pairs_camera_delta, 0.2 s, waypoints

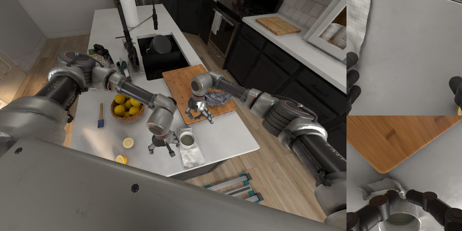R 124 12 746, 0 68 74, 98 17 -15, 7, tips 0 -15 143, 23 100 131, 0 10 144, -23 100 131. L -46 153 630, 0 56 83, -90 36 -24, 111, tips 0 66 145, 23 -63 147, 0 -63 147, -23 -63 147. Base. Head 15 56. Camera 722, 0 -56 -83

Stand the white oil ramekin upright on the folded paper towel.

R: position x=-28 y=+12 z=+4 rotation rx=-0.5 ry=-4.2 rz=-8.0 grip=+14 thumb thumb_x=+0 thumb_y=-5 thumb_z=+2 index index_x=+0 index_y=+2 index_z=-2 middle middle_x=+0 middle_y=+9 middle_z=+3 ring ring_x=+0 ring_y=+2 ring_z=-1 | L: position x=-10 y=+4 z=-3 rotation rx=-0.2 ry=-0.3 rz=+0.2 grip=+1 thumb thumb_x=+0 thumb_y=+0 thumb_z=+0 index index_x=+0 index_y=+0 index_z=+0 middle middle_x=+0 middle_y=-1 middle_z=+0 ring ring_x=+0 ring_y=+0 ring_z=+0 | base forward=+0 left=+0 turn_left=+0.0
